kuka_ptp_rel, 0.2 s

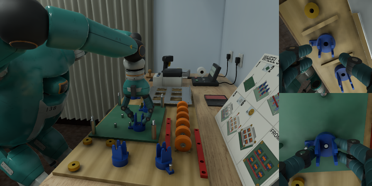R joints 131 57 -97 100 105 -71 67, 527 -87 814, 2 6 -100, 100 1 2, 23, tips 0 -19 144, 12 21 146, -12 21 146. L joints 131 110 -100 123 -78 83 10, 407 376 847, -1 0 -100, 88 -48 -1, 41, tips 0 30 145, 12 -29 146, -12 -28 146. Torso joints 332. Base. Camera 669 -655 1083, -22 93 -29, 97 22 -4

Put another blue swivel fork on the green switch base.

R: PTP_REL {A1 0.02, A2 -0.02, A3 0.03, A4 -0.07, A5 0.04, A6 -0.05, A7 -0.05}
R: GRIP(9.2)
R: SET_thumb({thumb_x 0.0, thumb_y -24.0, thumb_z 12.0})
R: SET_index({index_x 0.0, index_y 19.1, index_z 8.0})
R: SET_middle({middle_x 0.0, middle_y 20.0, middle_z 8.0})
L: PTP_REL {A1 -1.07, A2 0.19, A3 -0.35, A4 0.70, A5 -1.11, A6 -1.96, A7 4.29}
L: GRIP(41.4)
